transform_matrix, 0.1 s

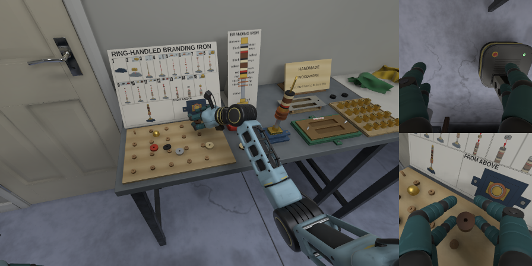R 665 -116 846, 70 49 -53, 58 -82 0, 23, tips 19 -20 131, 19 20 131, -19 21 131, -19 -21 132. L 251 370 788, 0 0 -100, 0 -100 0, 112, tips 19 66 131, 19 -66 131, -19 -66 131, -19 66 131. Base. Head -12 45. Camera 132 -16 1302, 69 -15 -71, -21 -98 0
right matrix: 0.431 0.575 0.695 0.665 0.306 -0.818 0.487 -0.116 0.849 0.003 -0.529 0.846; gripper: 0.023; thumb: 0.019 -0.020 0.131; index: 0.019 0.020 0.131; middle: -0.019 0.021 0.131; ring: -0.019 -0.021 0.132
left matrix: 1.000 0.000 -0.002 0.251 0.000 -1.000 -0.002 0.370 -0.002 0.002 -1.000 0.788; gripper: 0.112; thumb: 0.019 0.066 0.131; index: 0.019 -0.066 0.131; middle: -0.019 -0.066 0.131; ring: -0.019 0.066 0.131
base: 0.000 0.000 0.000
head: -0.208 0.784

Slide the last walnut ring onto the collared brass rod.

right matrix: 0.431 0.575 0.695 0.664 0.306 -0.818 0.487 -0.115 0.849 0.003 -0.529 0.848; gripper: 0.024; middle: -0.019 0.018 0.131; ring: -0.019 -0.018 0.131
left matrix: 1.000 0.000 -0.001 0.251 0.000 -1.000 -0.001 0.370 -0.001 0.001 -1.000 0.788
